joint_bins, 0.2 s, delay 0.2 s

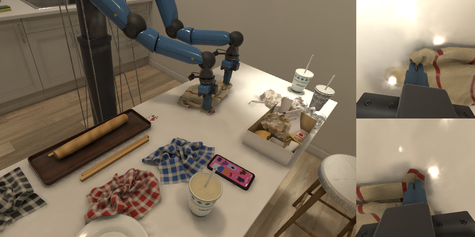R joints -35 42 37 -5 -67 25, 595 127 940, 21 5 -98, 20 -98 0, 3. L joints 18 19 81 1 -98 -18, 538 363 966, 4 0 -100, 0 -100 0, 3. Torso joints 838. Base. Camera 1043 -650 1560, -49 61 -63, 73 67 9

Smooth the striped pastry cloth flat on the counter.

128 124 139 128 120 129 14 127 126 134 129 126 129 0 128 128 128 128
